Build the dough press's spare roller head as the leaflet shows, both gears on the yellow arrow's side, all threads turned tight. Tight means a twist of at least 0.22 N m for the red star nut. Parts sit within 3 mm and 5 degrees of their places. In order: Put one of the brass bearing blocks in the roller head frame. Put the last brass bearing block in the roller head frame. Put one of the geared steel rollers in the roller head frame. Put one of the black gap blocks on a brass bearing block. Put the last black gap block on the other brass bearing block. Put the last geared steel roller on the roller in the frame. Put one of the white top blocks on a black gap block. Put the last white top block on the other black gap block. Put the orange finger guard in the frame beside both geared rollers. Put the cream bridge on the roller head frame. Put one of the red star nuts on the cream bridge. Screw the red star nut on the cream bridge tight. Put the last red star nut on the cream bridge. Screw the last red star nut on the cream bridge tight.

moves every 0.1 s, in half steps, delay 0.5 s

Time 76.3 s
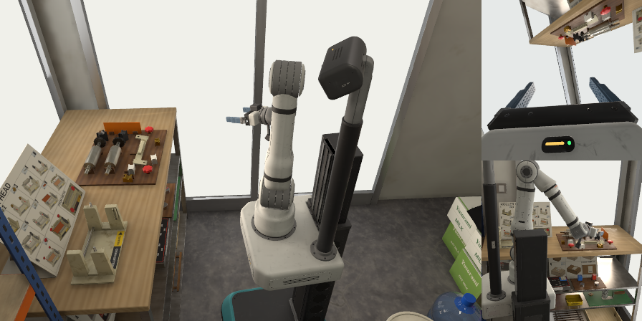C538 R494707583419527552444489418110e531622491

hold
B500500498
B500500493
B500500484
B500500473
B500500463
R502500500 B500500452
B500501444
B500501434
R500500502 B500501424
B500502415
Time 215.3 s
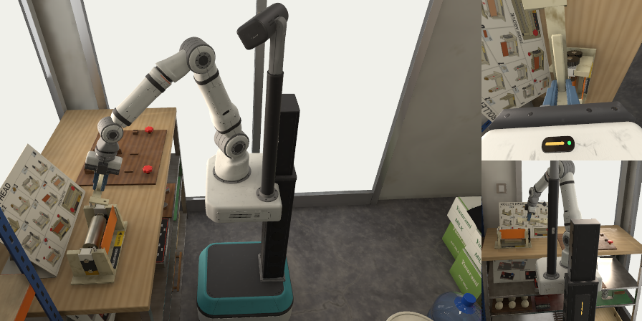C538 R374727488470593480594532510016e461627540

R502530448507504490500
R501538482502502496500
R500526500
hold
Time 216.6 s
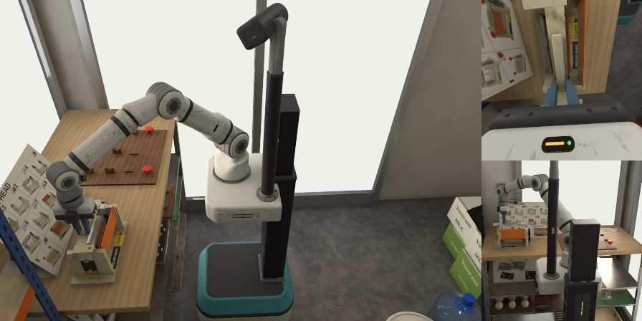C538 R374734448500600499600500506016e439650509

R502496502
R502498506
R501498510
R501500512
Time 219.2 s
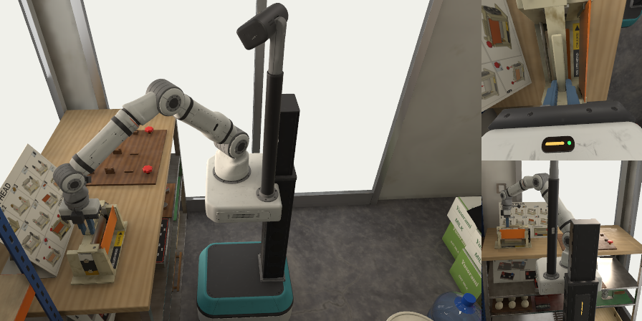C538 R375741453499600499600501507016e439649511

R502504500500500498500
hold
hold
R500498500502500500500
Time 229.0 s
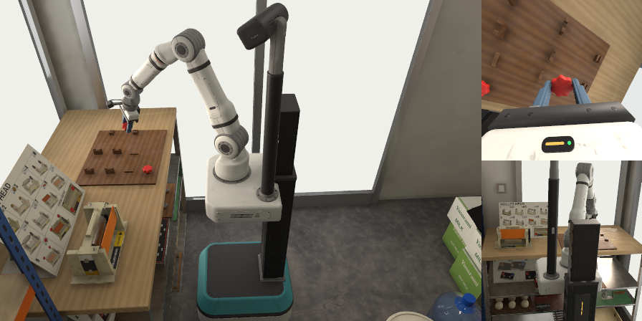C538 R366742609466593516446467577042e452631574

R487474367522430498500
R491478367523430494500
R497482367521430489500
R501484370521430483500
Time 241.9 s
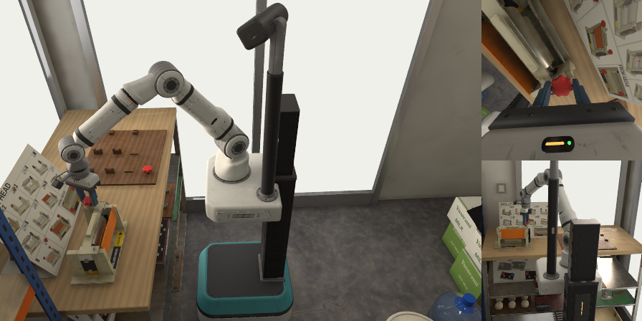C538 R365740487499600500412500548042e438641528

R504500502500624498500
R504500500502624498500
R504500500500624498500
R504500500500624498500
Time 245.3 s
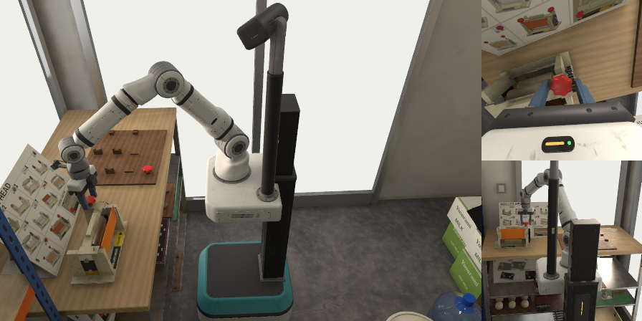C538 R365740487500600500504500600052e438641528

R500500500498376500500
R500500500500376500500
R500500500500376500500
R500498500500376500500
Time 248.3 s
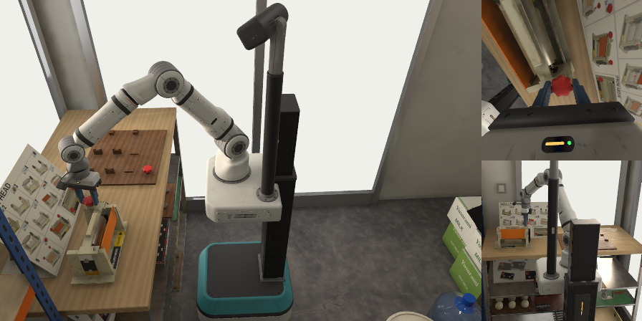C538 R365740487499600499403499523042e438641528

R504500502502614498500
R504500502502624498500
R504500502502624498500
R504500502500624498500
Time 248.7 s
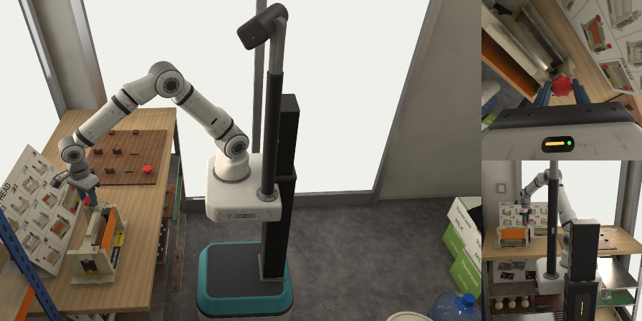C538 R365740487499600500412500548042e438641528

R504500502500606498500
R504500500502576498500
R504500500500552498500
R504500500500542498500
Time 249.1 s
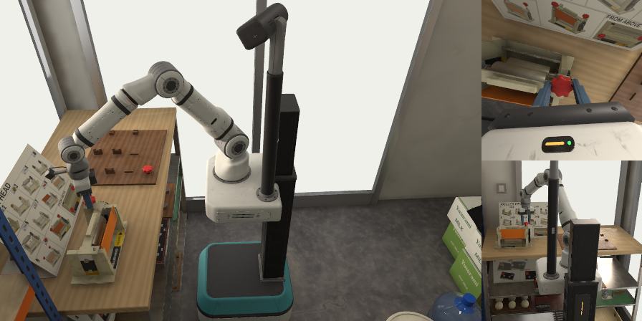C538 R365740487499600500472500596042e438641528

R504500500500540498500
R504500500500542498500
R504500500500560498500
R504500500500590498500
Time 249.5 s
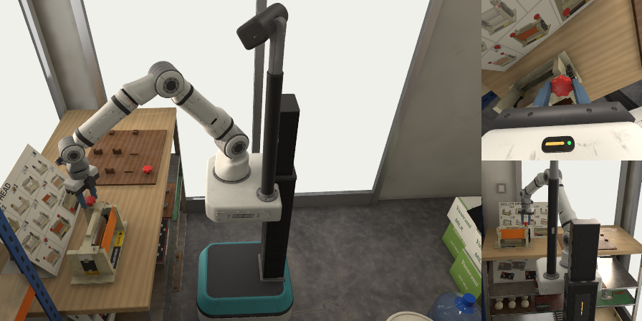C538 R365740487499600500544500590042e438641528

R502500500500596498500
R502500500500574498500
R502500500500550498500
R502500500500542498500
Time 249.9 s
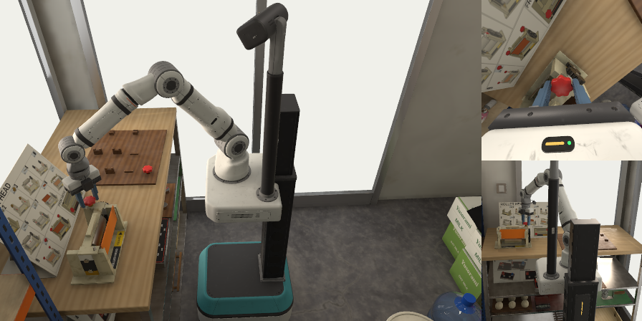C538 R365740487499600500569501572042e438641528

R502500500500542498500
R502500500500542498500
R502500500500558498500
R502500500500590498500
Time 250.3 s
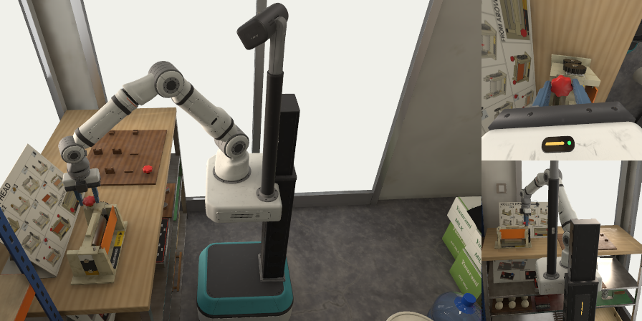C538 R365740487499600500598501521042e438641528

R502500500500588498500
R502500500500548498500
hold
hold
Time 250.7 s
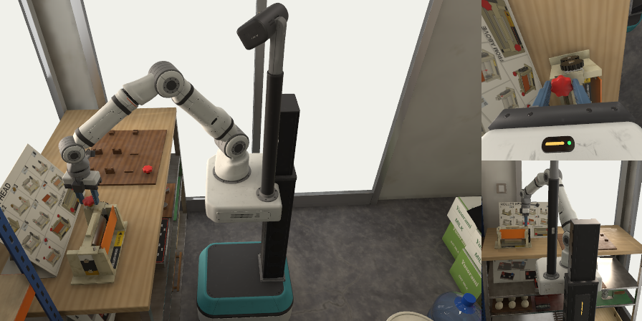C538 R365740487499600500600501491042e438641528

R502500500500500498510
hold
hold
hold
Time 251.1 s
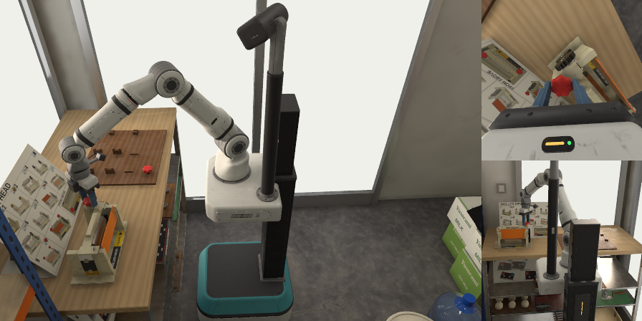C538 R365740487499600500582501443042e438641528

hold
hold
R500500500500492500500
R500500500500450500500
R500500500498404500500
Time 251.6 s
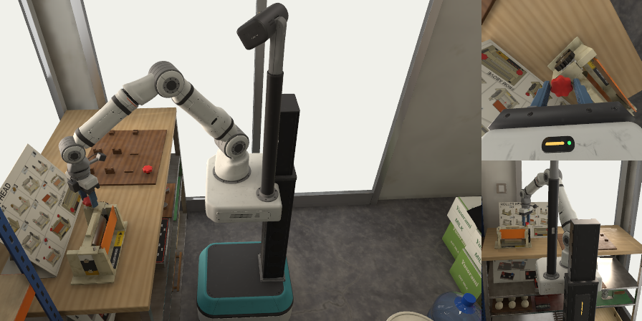C538 R365740487499600500582500443051e438641528

R500498500498382500500
R500498500500378500500
R500500500500376500500
R500500500500374500500
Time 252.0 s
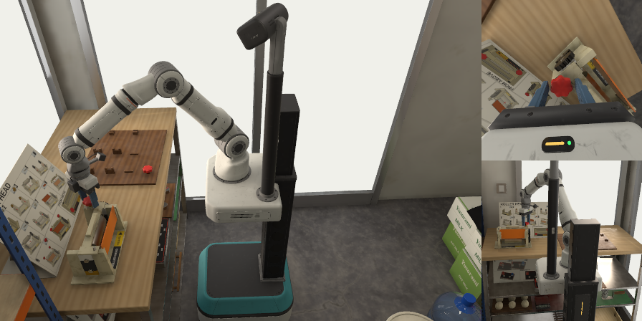C538 R365740487500600500583500445052e438641528

R500500502498376500500
R502500500498376500500
R502500500500376500500
R500500500500376500500
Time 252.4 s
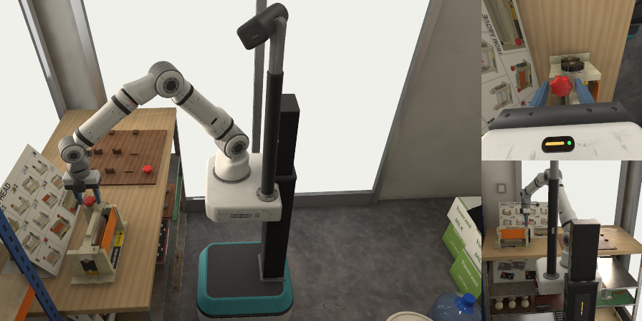C538 R365740487500600500598500518052e438641528

R500498500500376500500
R500500502500376500500
R500500500500376500500
R500500500500376500500
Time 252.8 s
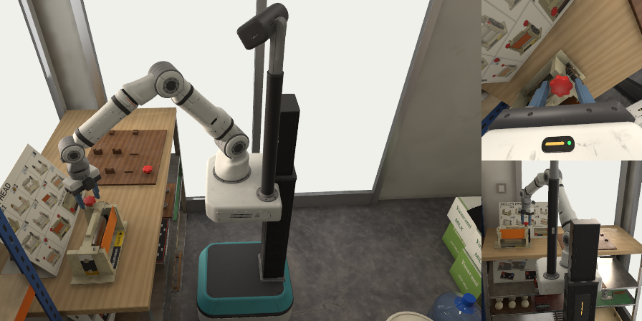C538 R365740487500600500547500588052e438641528

R500498500498376500500
R500498500498376500500
R500500500500376500500
R500500500500376500500
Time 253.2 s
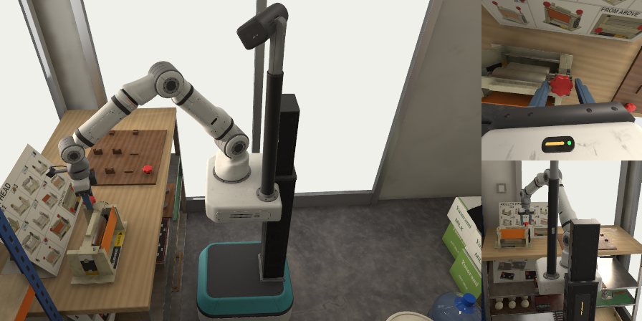C538 R365740487500600500460500592052e438641528

R500500500500376500500
R500500500500376500500
R500500500498376500500
R500500500498376500500
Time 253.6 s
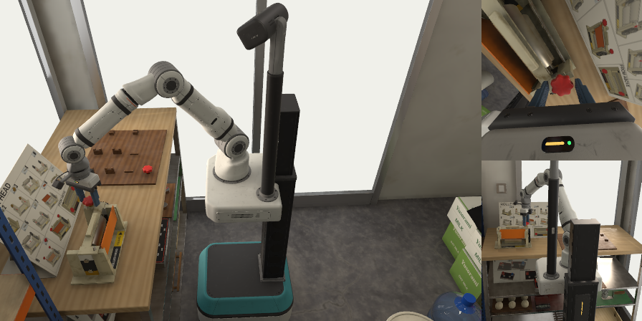C538 R365740487500600500404500526052e438641528

R500498500498376500500
R500498500500384500486
R500500500500426500500
R502500500500470500500
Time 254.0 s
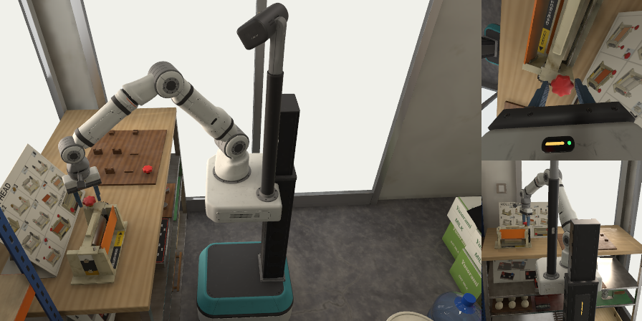C538 R365740487500600500419500441052e438641528

R502500500
hold
hold
R502500502500510500494
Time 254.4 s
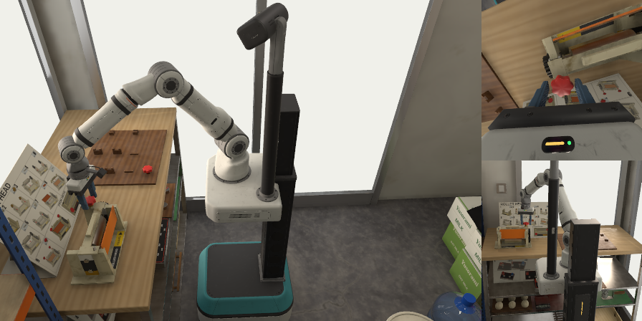C538 R365740487500600500494500400052e438641528

R502500502500552500500
R500500502500596500500
R500500502502620500500
R502500502502624500500
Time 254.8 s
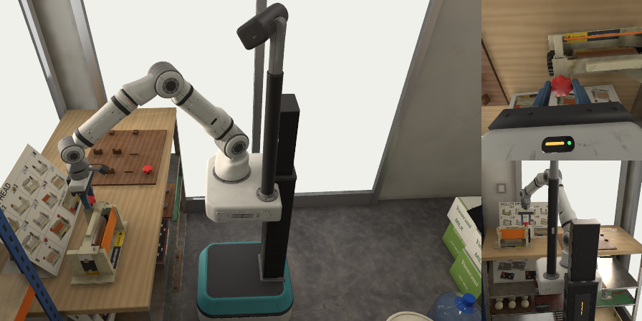C538 R365740487500600500507500400042e438641528

R502500502502626500500
R502500502502624500500
R502500502502624500500
R502500502502624498500
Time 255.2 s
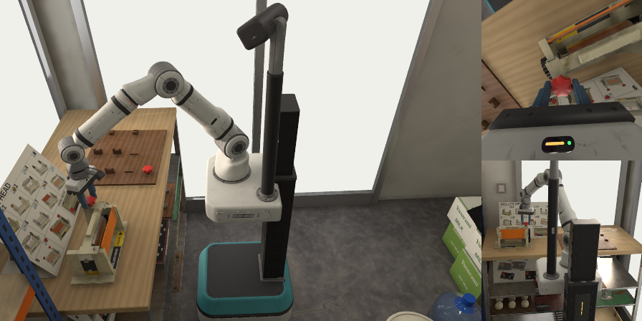C538 R365740487500600500463500407042e438641528

R502500502502626498500
R502500502502626498500
R502500502502624498500
R502500502502624498500
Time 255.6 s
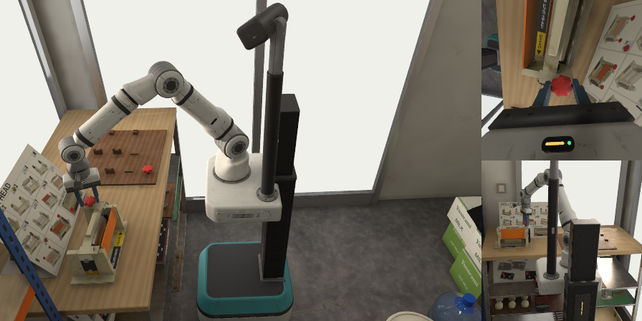C538 R365740487499600499404499471042e438641528

R502500502502624498500
R502500502502624498500
R502500502500624498500
R502500502500624498500
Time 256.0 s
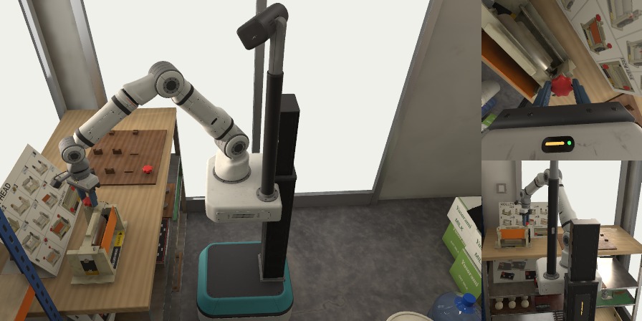C538 R365740487499600500418499558042e438641528

R502500502500624498500
R502500500500626498500
R502500500500626498500
R502500500500624498500
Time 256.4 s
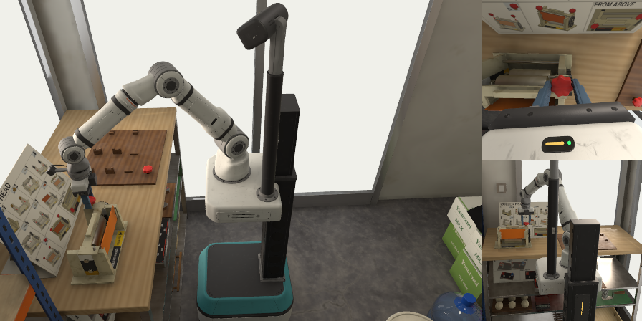C538 R365740487499600500494500600042e438641528

R502500500500624498500
R502500500500624498500
R502500500500624498500
R502500500500616498500
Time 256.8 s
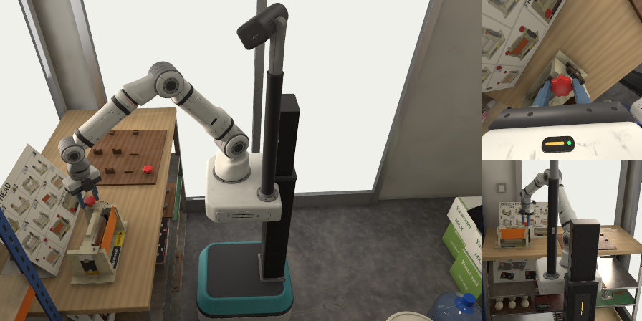C538 R365740487499600500574501567042e438641528

R502500500500574498500
R502500500500530498500
hold
hold
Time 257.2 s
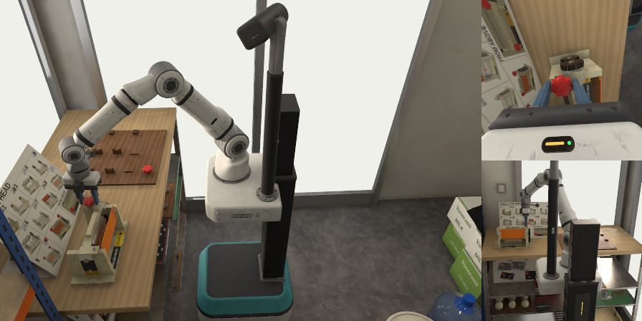C538 R365740487499600500599501484042e438641528

R502500500500500498510
hold
hold
R500498500
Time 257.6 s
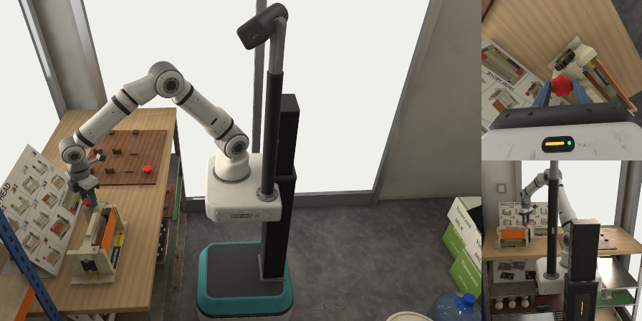C538 R365740487499600500582501443042e438641528

R500498500500490500500
R500498500500450500500
R500500500500404500500
R500500500498382500500
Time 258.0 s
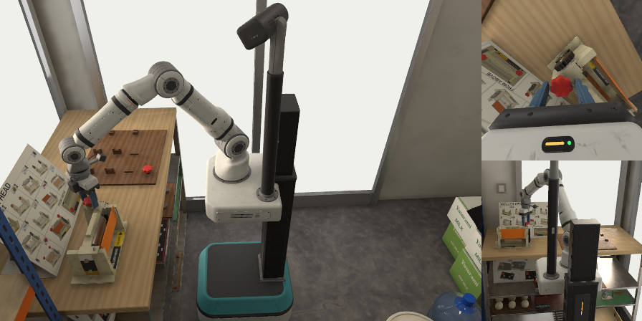C538 R365741487500600500582500443052e438641528

R500500500498376500500
R500498502500376500500
R500500502500376500500
R500500500500376500500
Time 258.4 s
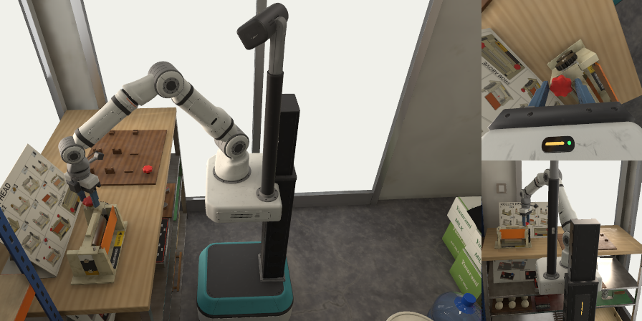C538 R365740487500600500593500464052e438641528

R500500500498376500500
R502500500498376500500
R502500500500376500500
R500498500500376500500
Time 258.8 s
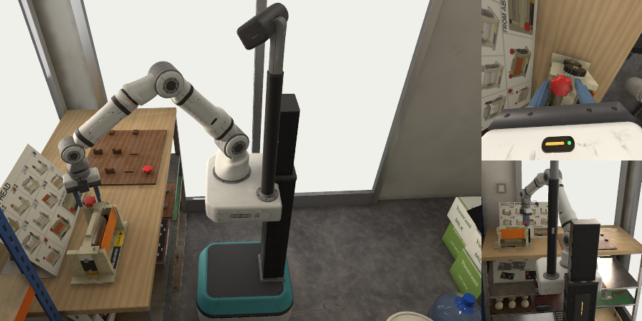C538 R365740487500600500587500549052e438641528

R500498500500376500500
R500500502500376500500
R500500500500376500500
R500500500500376500500
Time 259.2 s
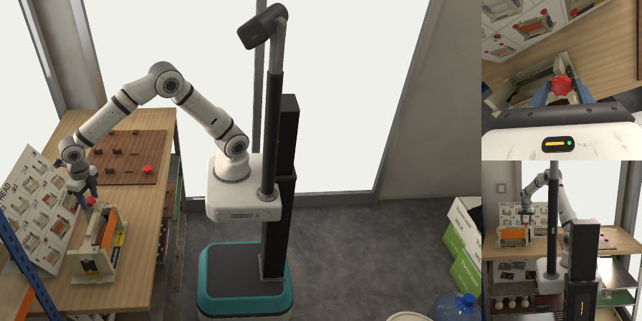C538 R365740487500600500516500599052e438641528

R500500500500376500500
R500500500498376500500
R500498500498376500500
R500500500500376500500
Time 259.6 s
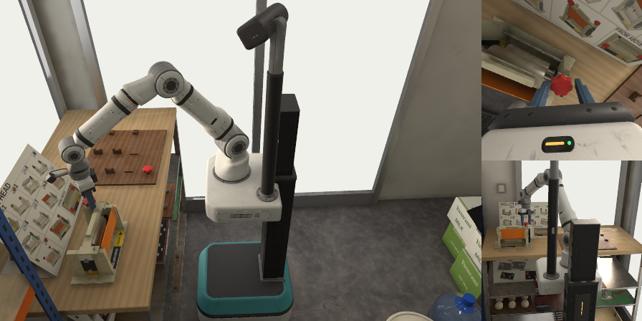C538 R365740487500600500432500574052e438641528

R500500500500376500500
R500500500500376500500
R500500500498376500500
R500500500498376500500
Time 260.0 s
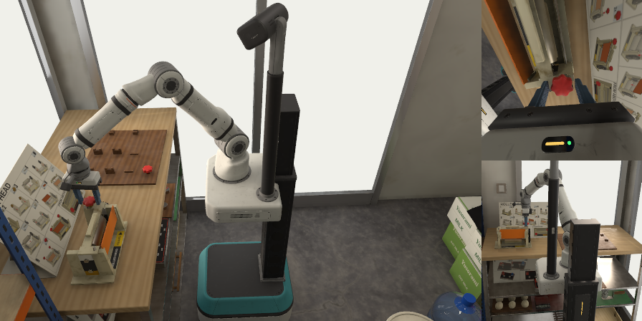C538 R365740487500600500400500493052e438641528

R500498500498384500486
R500498500500426500500
R500500500500470500500
hold
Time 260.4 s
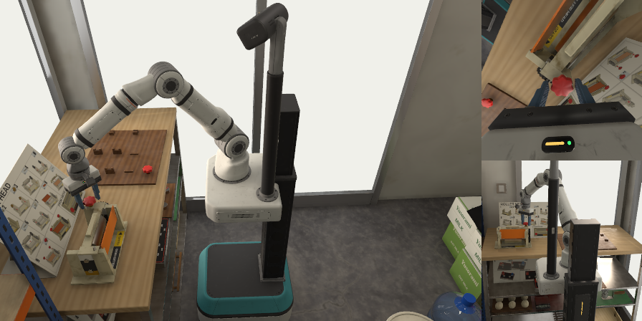C538 R365740487500600500443500418052e438641528

hold
hold
R502500502500510500494
R502500502500550500500
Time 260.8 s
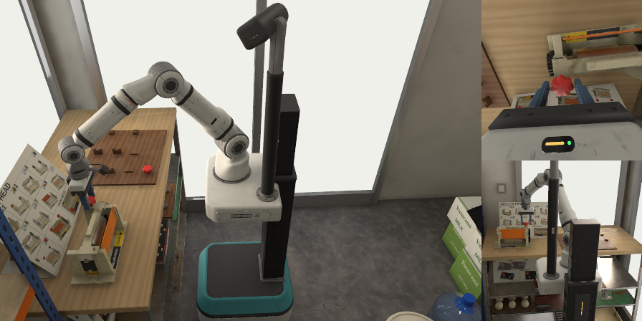C538 R365740487500600500506500400046e438641528

R502500502500596500500
R502500502502620500500
R502500502502626500500
R502500502502626500500
R502500502502626500500
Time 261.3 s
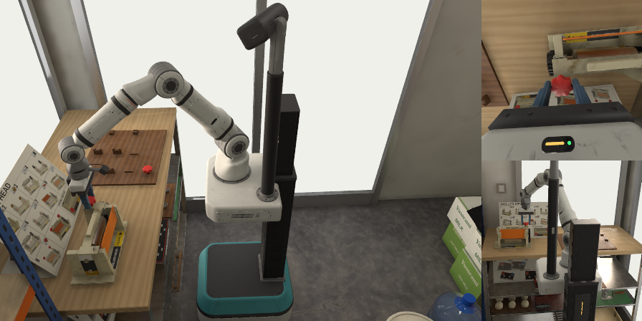C538 R365740487500600500505500400042e438641528

R502500502502624498500
R502500502502624498500
R502500502502626498500
R502500502502626498500
